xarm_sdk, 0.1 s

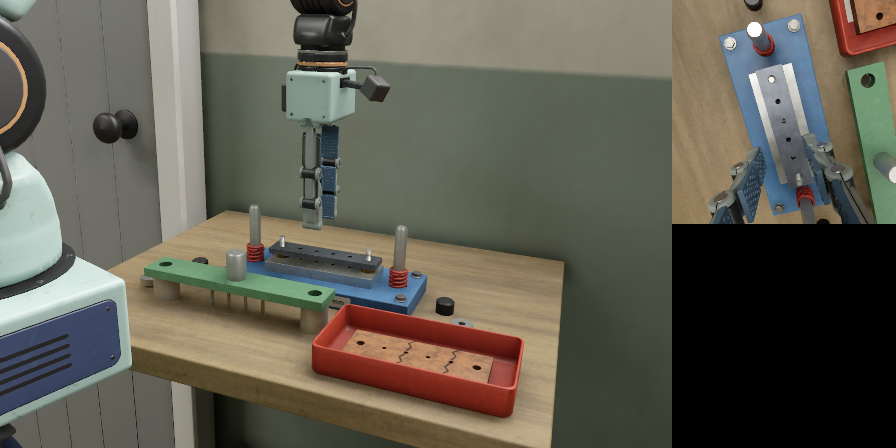R 465 10 116, 0 0 -100, -95 -32 0, 42. Base. Camera -134 -499 355, 74 59 -31, 63 -77 3
arm.set_servo_cartesian([465.1, 10.5, 116.3, -179.8, -0.3, -71.4])
arm.set_gripper_position(257)
base.move(0.0, 0.0, 0.0)

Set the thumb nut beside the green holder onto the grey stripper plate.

arm.set_servo_cartesian([463.2, 41.1, 151.3, -179.9, -0.3, -71.4])
